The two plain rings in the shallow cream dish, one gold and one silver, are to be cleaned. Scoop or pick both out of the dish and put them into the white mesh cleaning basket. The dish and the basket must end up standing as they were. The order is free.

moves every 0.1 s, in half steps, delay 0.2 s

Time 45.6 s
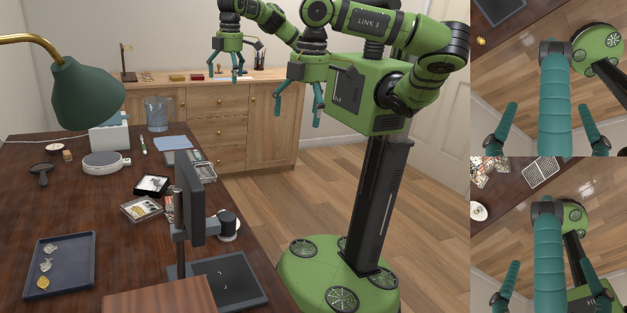C524 R496561534500600500469500595102e533518592 L538561442500600500469500595102e606520439

hold
L501500498
L506498492500498500500
L514498480497492501500
L526496466495486502500
L540496450493480501500e542500487
L554496435492474503500e556500485
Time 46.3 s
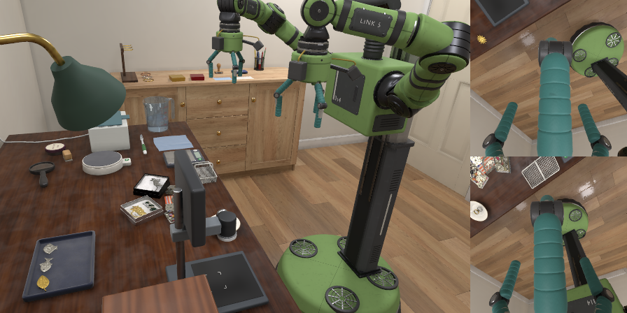C524 R495561534500600500469500595102e533518592 L539561440500600499466501594102e608520438

L568498424492470503500e569504482
L581504417494464504500e579512479
L591512413494460504500e587520476
L598524412496458503500e593530474
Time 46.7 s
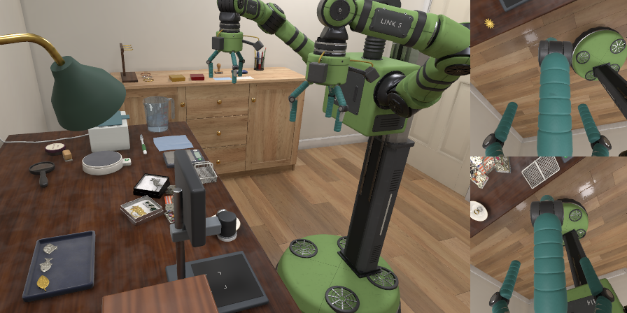C524 R495561534500600500469500595102e533518592 L548561430498600495453504588102e617520435

L605536418498456504500e595542473
L605552427501456503500e595556473
L599566439504458502500e591568473
L589582454508462502500e582582473
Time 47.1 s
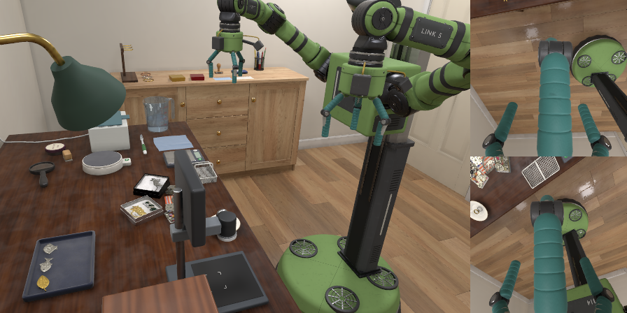C524 R496561534500600500469500595102e533518592 L564565417497600493434503575102e632526431

L571594473511468501500e568590475
L553604492513472502500e553598477
L531608510513478502500e537606478
L510606529514484503500e517610479
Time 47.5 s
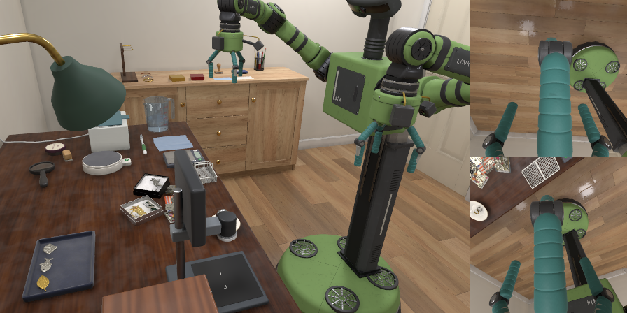C524 R496561534500600500469500595102e533518592 L575576411497600497423500563102e642535428

L489602546513492502500e498606481
L468594560512500503500e485606486
Re501498498 L454582571509504504500e469596487
L443570579506508505500e454590489
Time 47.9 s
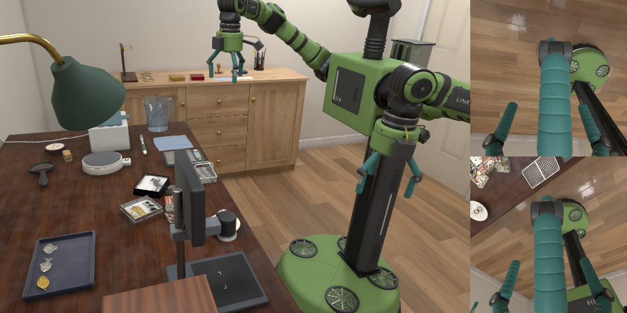C524 R496561534500600500469500595102e533518592 L577592415495600503418494556102e646552425

L436554585503512508500e448580492
L430542588501516507500e436564493
L432530585500516509500e435552497
L437520578498516508500e438540499
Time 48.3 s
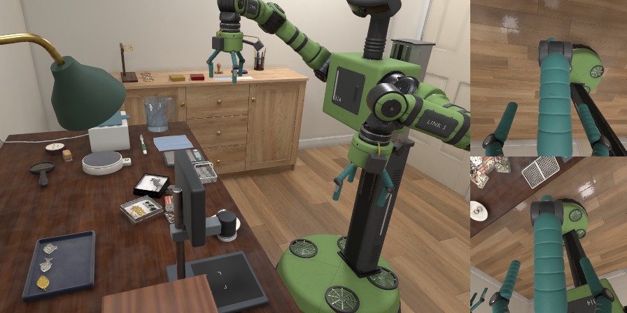C524 R496561534500600500469500595102e533518592 L569602427493600507420490559102e641565423

L445512571496514507500e442530501
L454506562496514507500e448522501
L462502550496512507500e462514501
L473500538497510505500
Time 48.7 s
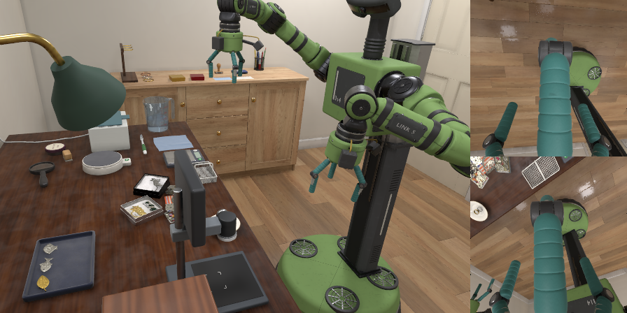C524 R496561534500600500469500595102e533518592 L560605438490599506425488566102e631573423

L481500524
hold
hold
L499500502499500502500
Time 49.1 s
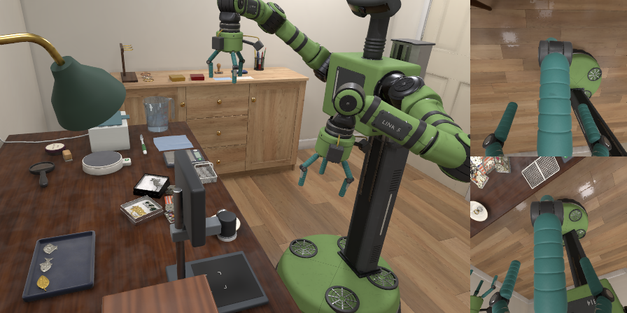C524 R496561534500600500469500595102e533518592 L555606444487599505429487570102e625575423

hold
hold
hold
L474508503501500498460
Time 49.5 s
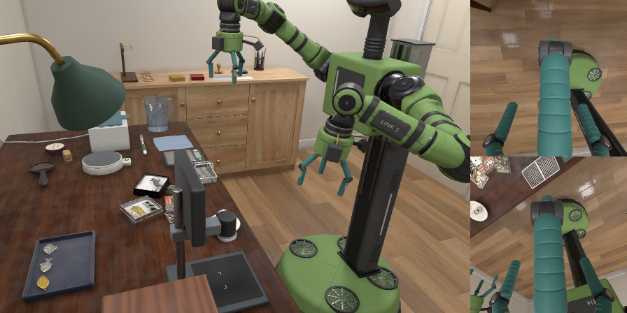C524 R496561534500600500469500595102e533518592 L555606444487599505429487570102e625575423

L445518507499500497460e440516509
L407530512498498495460e401518516
L379540516497498492460e376514526
L362546519497498492460e361516539
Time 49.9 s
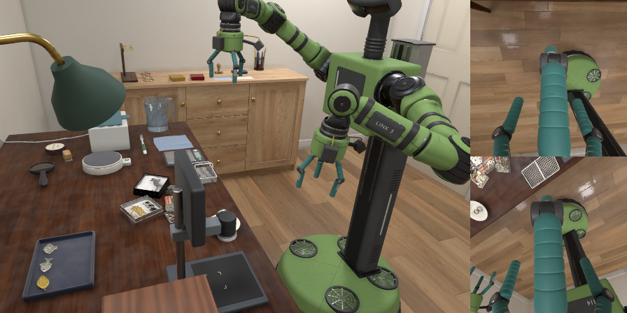C524 R496561534500600500469500595102e533518592 L549608445488599505429488569062e618577424

L354550520495498491465
L354554520495498493500
L356556521495498493500
L356562521495498493500
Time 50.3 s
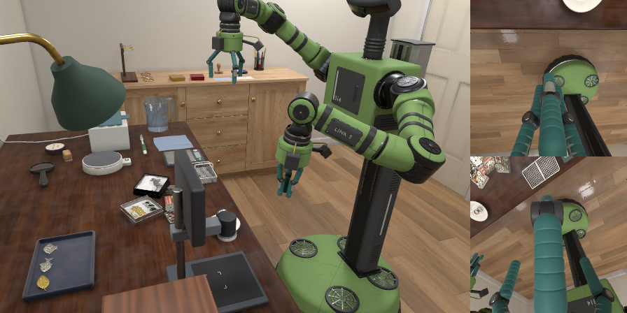C524 R496561534500600500469500595102e533518592 L531614447492600504428492569013e603579428

L361566521495498493500
L370570519496498494500
L383574516495498496500
L404574513495498496500
